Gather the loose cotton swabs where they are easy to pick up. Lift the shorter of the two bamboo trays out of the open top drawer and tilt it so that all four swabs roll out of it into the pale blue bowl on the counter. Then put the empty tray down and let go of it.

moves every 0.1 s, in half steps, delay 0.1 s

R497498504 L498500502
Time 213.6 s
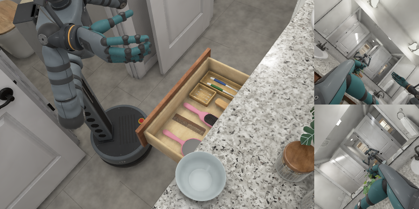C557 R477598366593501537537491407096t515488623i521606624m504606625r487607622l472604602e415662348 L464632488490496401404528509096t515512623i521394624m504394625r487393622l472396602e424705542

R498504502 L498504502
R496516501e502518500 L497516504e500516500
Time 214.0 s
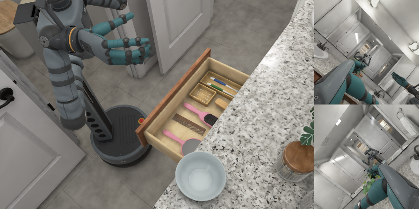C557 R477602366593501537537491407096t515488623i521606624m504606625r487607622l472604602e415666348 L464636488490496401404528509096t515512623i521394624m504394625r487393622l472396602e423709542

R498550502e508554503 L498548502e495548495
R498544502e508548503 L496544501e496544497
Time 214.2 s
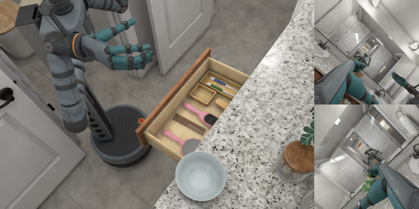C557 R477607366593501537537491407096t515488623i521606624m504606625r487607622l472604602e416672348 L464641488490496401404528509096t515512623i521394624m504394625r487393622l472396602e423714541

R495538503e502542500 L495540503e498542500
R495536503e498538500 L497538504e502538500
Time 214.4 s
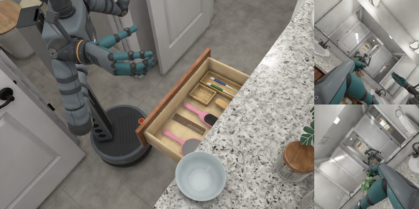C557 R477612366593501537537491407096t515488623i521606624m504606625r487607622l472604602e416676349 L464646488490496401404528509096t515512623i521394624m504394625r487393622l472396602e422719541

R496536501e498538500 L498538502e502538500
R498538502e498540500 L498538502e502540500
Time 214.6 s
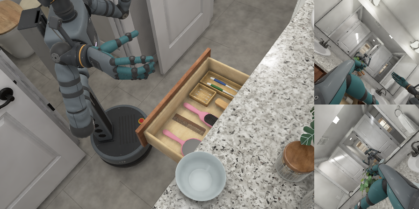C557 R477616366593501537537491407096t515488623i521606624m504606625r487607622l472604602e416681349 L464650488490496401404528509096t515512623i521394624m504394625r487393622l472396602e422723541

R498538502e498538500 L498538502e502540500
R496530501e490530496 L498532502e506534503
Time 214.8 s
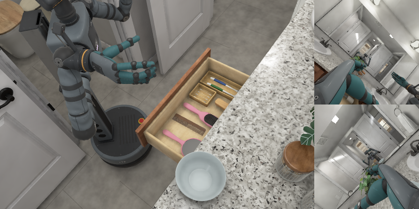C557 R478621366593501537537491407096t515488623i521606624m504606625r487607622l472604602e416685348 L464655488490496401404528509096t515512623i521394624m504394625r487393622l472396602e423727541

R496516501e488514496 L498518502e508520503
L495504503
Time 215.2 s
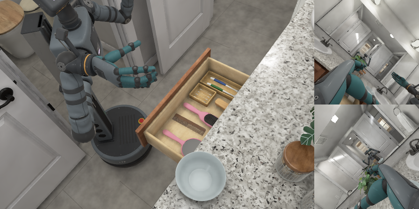C557 R477622366593501537537491407096t515488623i521606624m504606625r487607622l472604602e415687348 L464657488490496401404528509096t515512623i521394624m504394625r487393622l472396602e424730542

R497500504
hold
R506506501t500506501i500494501m500494500r500494500l500496502 L498500502
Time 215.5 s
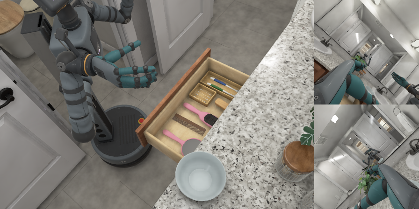C557 R477623366593501537537491407096t515488623i521606624m504606625r487607622l472604602e415687348 L464657488490496401404528509096t515512623i521394624m504394625r487393622l472396602e423730542

R518516499498500500500t500511501i500489501m500488500r500488500l500491504
R539534496494496501500t500511501i500488501m500488500r500488500
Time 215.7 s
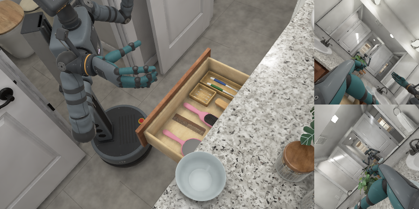C557 R479624366593501537537491407096t515492624i521601625m504603625r488603622l472602604e416689348 L464657488490496401404528509096t515512623i521394624m504394625r487393622l472396602e423730542

R560552493488492502500t500512500i500488500m500488500r500488500
R572564491481488503500t500512500i500489500m500488500r500488500l501495503
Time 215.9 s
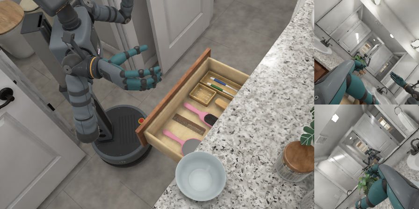C557 R484628365592503539539488409080t515499624i521593626m504594625r488594622l472596606e420695351 L464657488490496401404528509096t515512623i521394624m504394625r487393622l472396602e423730542

R576570492475484504500t500512500i500489500m500488500r500488500l501490503
R575572498471482506500t500512500i500489500m500488500r500488500l501485503
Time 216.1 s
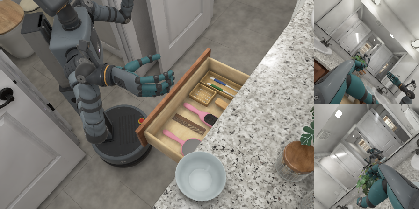C557 R493636364590508543544482412064t515507624i521586626m504586625r488586622l472594607e424703354 L464657488490496401404528509096t515512623i521394624m504394625r487393622l472396602e423730542

R572574503469482505500t500511500i500489500m500488500r500488500l500485501
R569576509469482505500t500510500i500488500m500488500r500488500l500488500
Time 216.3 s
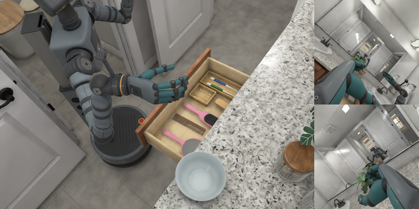C557 R501644364586515548551473418050t515514624i521579626m504579625r488579622l473583610e425709356 L464657488490496401404528509096t515512623i521394624m504394625r487393622l472396602e423730542

R567580515471482506500t500509500i500488500m500489500r500489500l500490500
R561582526471482506500t500509500i500494500m500495500r500495500l500496500
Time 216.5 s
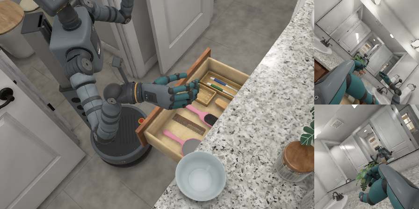C557 R509653365582523552557465426036t515520624i521571626m504571625r488571622l473575609e425712358 L464657488490496401404528509096t515512623i521394624m504394625r487393622l472396602e423730542

R553582535469482505500t500499500m500499500r500497500l500495500e493518505
R541582545469482505500t501509498i500493498m500496499l500496500
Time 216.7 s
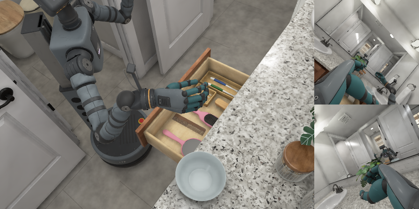C557 R516663368578530555563458434027t515525625i521567626m504567625r488567622l473572609e424715358 L464657488490496401404528509096t515512623i521394624m504394625r487393622l472396602e423730542

R529582557471482506500t500502500i500498500m500498500l500498500
R515578569471482506500t500506499i500497499m500498499r500499500l500499500
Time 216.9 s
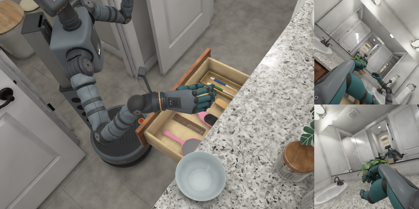C557 R520673374573539556568453444022t515528624i521563625m504566625r488567622l473569609e423717359 L464657488490496401404528509096t515512623i521394624m504394625r487393622l472396602e424730542

R502570577469482505500t501513497i500495499m500497499
R489564583468482507500t500500501i500502500m500500501l500499500
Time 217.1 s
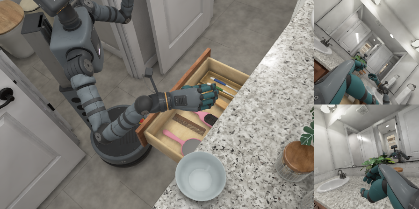C557 R522681382568547556573448455019t515530624i521563625m504565625r488566622l473569609e422719360 L464657488490496401404528509096t515512623i521394624m504394625r487393622l472396602e424730542

R478558588470482507500m500501501
R471552591471480506500
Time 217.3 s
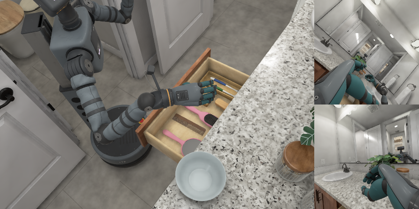C557 R520689391563555555577445466015t516534624i521562625m504564625r488566622l472568609e421720360 L464657488490496401404528509096t515512623i521394624m504394625r487393622l472396602e424730542

R467550592471480506500
R466552590468482507500t500499500
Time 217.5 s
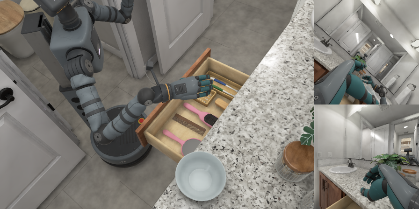C557 R517695401558562553580444478021t515529625i521565625m504565626r488566622l472568609e420721361 L464657488490496401404528509096t515512623i521394624m504394625r487393622l472396602e424730542

R468556588468480507500
R471562582471480506500
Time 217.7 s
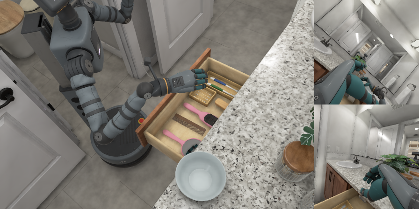C557 R513701410553570548582444491022t515529625i521565625m504565625r488566622l472568609e421721361 L464657488490496401404528509096t515512623i521394624m504394625r487393622l472396602e424730542

R474572577471480506500
R477580567471480506500
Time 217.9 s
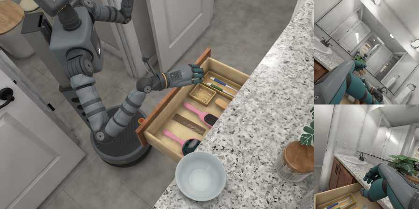C557 R510709419548576544584446503022t515529625i521565625m504565625r488566622l472568609e422722362 L464657489490496401404528509096t515512623i521394624m504394625r487393622l472396602e424730542

R481586558471482506500
R484594548471482506500
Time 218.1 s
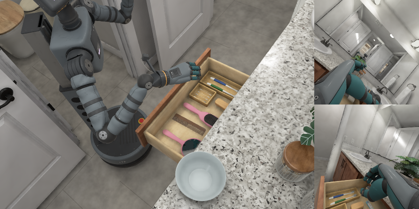C557 R508718426543582538584448515022t515529625i521565625m504565625r488566622l472568609e423724364 L464657489490496401404528509096t515512623i521394624m504394625r487393622l472396602e424730542

R490600537475482506500
R496602524481488505500
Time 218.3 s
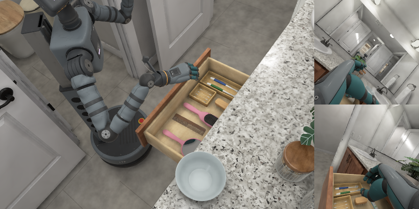C557 R506729431539587532584453527022t515529625i521565625m504565625r488566622l472568609e423726366 L464657489490496401404528509096t515512623i521394624m504394625r487393622l472396602e424730542

R498600514489494502500
R499584506
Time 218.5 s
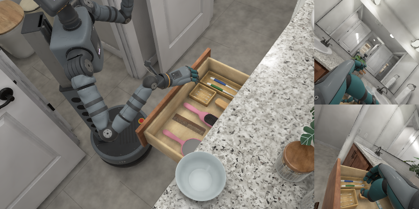C557 R506741433536589528584456533022t515529625i521565625m504565625r488566622l472568609e421729368 L464657489490496401404528509096t515512623i521394624m504394625r487393622l472396602e424730542

R500558500498498500500
R500532500
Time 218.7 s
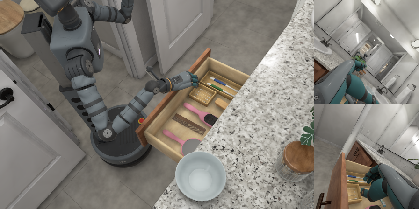C557 R506749433536589527583456534022t515529625i521565625m504565625r488566622l472568609e419731369 L464657489490496401404528509096t515512623i521394624m504394625r487393622l472396602e424730542

hold
hold
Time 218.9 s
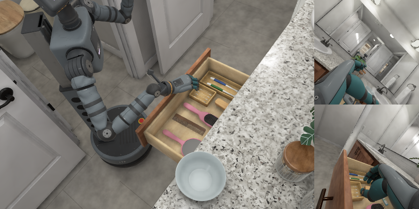C557 R506752433536589527583456534022t515529625i521565625m504565625r488566622l472568609e418732369 L464657489490496401404528509096t515512623i521394624m504394625r487393622l472396602e424730542

hold
hold
hold
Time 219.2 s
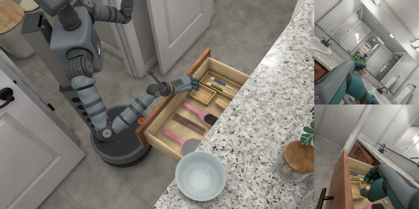C557 R506752433536589527583456534022t515529625i521565625m504565625r488566622l472568609e418732369 L464657489490496401404528509096t515512623i521394624m504394625r487393622l472396602e424730542

R498496498
hold
hold
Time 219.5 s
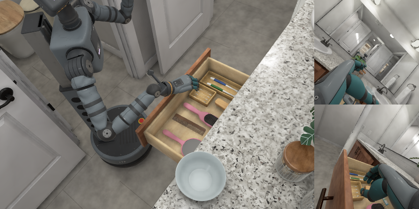C557 R507752433536589527583456534022t515529625i521565625m504565625r488566622l472568609e418731369 L464657489490496401404528509096t515512623i521394624m504394625r487393622l472396602e424730542

R498502502
R504512501500496500500
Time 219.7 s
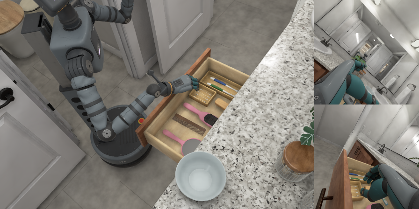C557 R507752433536589527583456534022t515529625i521565625m504565625r488566622l472568609e418731369 L464657489490496401404528509096t515512623i521394624m504394625r487393622l472396602e424730542

R512524500498488502500
R516528501495478503500
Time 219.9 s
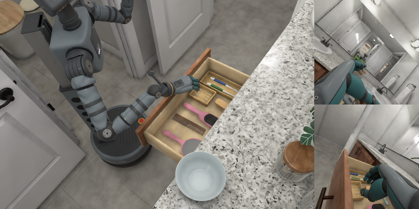C557 R508755433534590528582457538022t515529625i521565625m504565625r488566622l472568609e420730368 L464657489490496401404528509096t515512623i521394624m504394625r487393622l472396602e424730542

R516530499495468505500
R517528497495466507500
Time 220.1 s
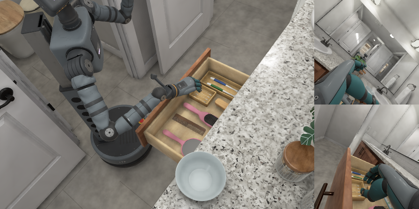C557 R510758433529591530578460549022t515529625i521565625m504565625r488566622l472568609e425725366 L464657489490496401404528509096t515512623i521394624m504394625r487393622l472396602e424730542

R519526495495466507500
R517526497495464505500
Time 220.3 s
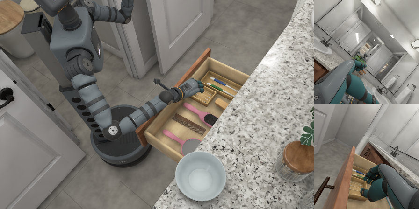C557 R512762433522593531572463559022t515529625i521565625m504565625r488566622l472568609e430721365 L464657489490496401404528509096t515512623i521394624m504394625r487393622l472396602e424730542

R514526498495464505500
R512528502495464505500
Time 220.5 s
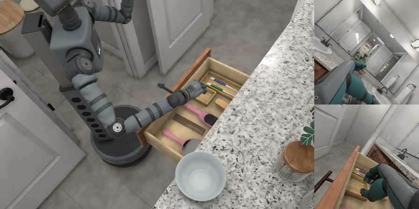C557 R514765432515594532564466569022t515529625i521565625m504565625r488566622l472568609e434721368 L464657489490496401404528509096t515512623i521394624m504394625r487393622l472396602e424730542

R510530504495464503500
R508540503495468503500
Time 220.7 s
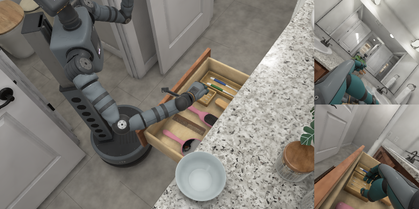C557 R515768432509594532555468578022t515529625i521565625m504565625r488566622l472568609e438723373 L464657489490496401404528509096t515512623i521394624m504394625r487393622l472396602e424730542

R506550501495474503500
R502552500498484502500
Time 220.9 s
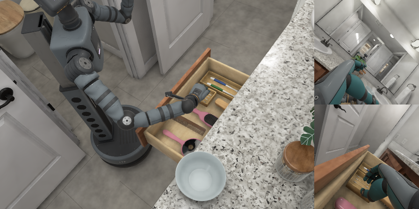C557 R516774432505595531547470583022t515529625i521565625m504565625r488566622l472568609e442724379 L464657489490496401404528509096t515512623i521394624m504394625r487393622l472396602e424730542

R498546500
R496532499
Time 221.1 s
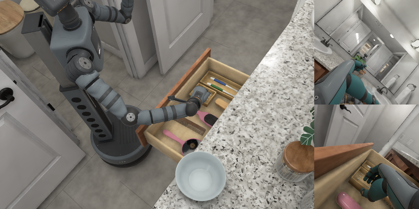C557 R516779432504595531545470584022t515529625i521565625m504565625r488566622l472568609e444726383 L464657489490496401404528509096t515512623i521394624m504394625r487393622l472396602e424730542

R496520499
R498508500
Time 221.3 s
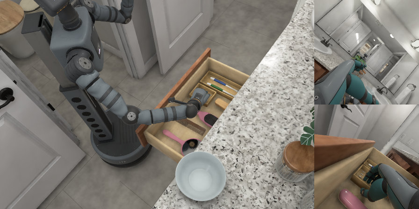C557 R515782432504595531545470584022t515529625i521565625m504565625r488566622l472568609e444726384 L464657489490496401404528509096t515512623i521394624m504394625r487393622l472396602e424730542

hold
hold
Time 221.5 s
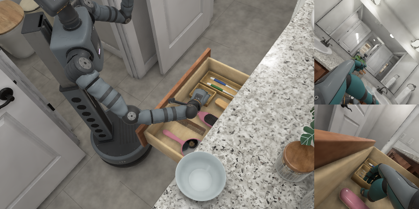C557 R516782432504595531545471584022t515529625i521565625m504565625r488566622l472568609e444726384 L464657489490496401404528509096t515512623i521394624m504394625r487393622l472396602e424730542

Rt500504500i500498501m500497500r500497500l500497500
Rt500506500i500496501m500495500r500495500l500495500
Rt500506500i500495500m500495500r500495500l500494500
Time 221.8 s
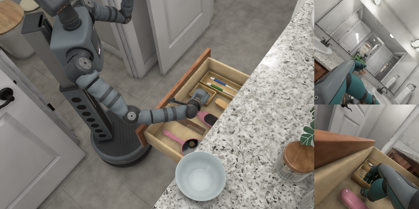C557 R516782432504595531545471584017t515532625i521564626m504563626r488563622l472565609e444726384 L464657489490496401404528509096t515512623i521394624m504394625r487393622l472396602e424730542

Rt500506500i500493500m500494500r500494500l500494500
Rt500506500i500493500m500494500r500495500l500494500
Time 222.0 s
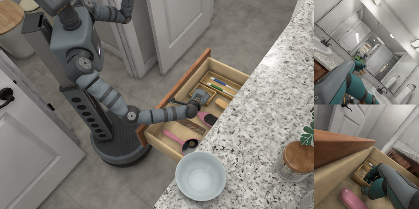C557 R516782432504595531545471584010t515535625i521560626m504560626r488560622l472561609e444726384 L464657489490496401404528509096t515512623i521394624m504394625r487393622l472396602e424730542

Rt500506500i500494500m500494500r500494500l500494500
Rt500506499i500494499m500494499r500494500l500494500
